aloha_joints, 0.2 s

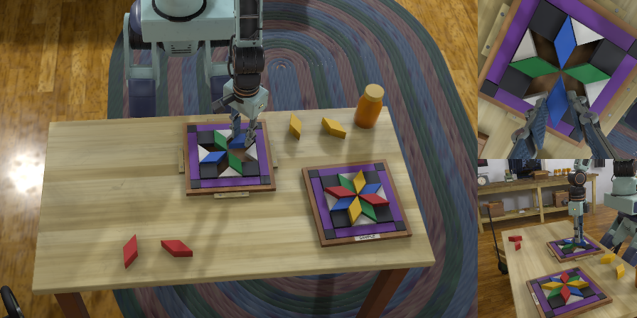R joints -39 32 -19 126 24 26 45, 383 147 77, 0 1 -100, -70 -71 0, 31. Torso joints 305. Base. Camera 1348 -12 1334, -57 9 -81, 10 99 4
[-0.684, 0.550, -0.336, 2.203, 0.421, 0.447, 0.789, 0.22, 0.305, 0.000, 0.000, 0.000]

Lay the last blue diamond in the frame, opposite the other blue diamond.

[-0.686, 0.553, -0.337, 2.201, 0.423, 0.448, 0.794, 0.18, 0.305, 0.000, 0.000, 0.000]
